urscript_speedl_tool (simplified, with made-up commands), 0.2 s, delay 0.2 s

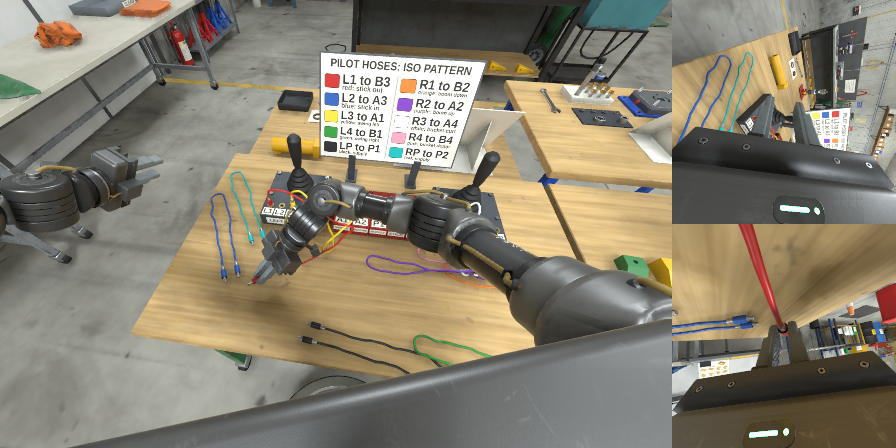R -197 631 302, -64 68 -36, 51 2 -86, 13. L -401 387 447, 19 44 88, 51 -81 29, 27. Base. Head -10 53. Camera 692, 0 80 60, 100 0 0

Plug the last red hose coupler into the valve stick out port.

right: speedl(in_tool([0.090, -0.094, -0.250, 0.42, 0.65, -0.89]), a=5)
right: rq_move(254)
left: speedl(in_tool([0.000, 0.000, 0.000, 0.00, 0.00, 0.00]), a=5)
left: rq_move(192)
set_base([0.000, 0.000, 0.00])
set_head([0.00, 0.00])
